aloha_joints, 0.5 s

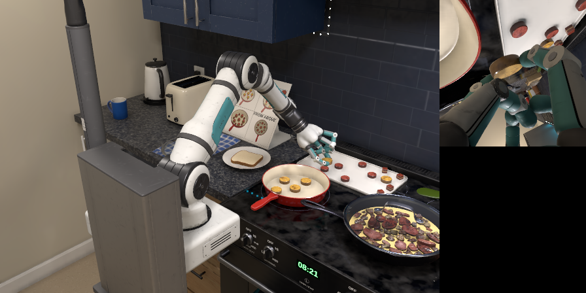R joints -13 47 82 -56 53 112, 750 -7 102, 32 -61 -73, 33 -65 68, 39, tips 0 28 100, 25 -9 147, 16 22 108, -16 22 108, -25 -8 147. Torso joints 751. Base. Camera -538 -758 872, 62 64 -44, 71 -70 -2
[-0.231, 0.827, 1.430, -0.970, 0.931, 1.952, 0.25, 0.000, 0.028, 0.100, 0.025, -0.009, 0.147, 0.016, 0.022, 0.108, -0.016, 0.022, 0.108, -0.025, -0.008, 0.147, 0.751, 0.000, 0.000, 0.000]

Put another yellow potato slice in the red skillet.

[-0.251, 0.726, 1.665, -0.932, 1.049, 2.237, 0.25, 0.000, 0.028, 0.100, 0.019, -0.008, 0.144, 0.016, 0.021, 0.109, -0.015, 0.022, 0.109, -0.019, -0.008, 0.144, 0.751, 0.000, 0.000, 0.000]
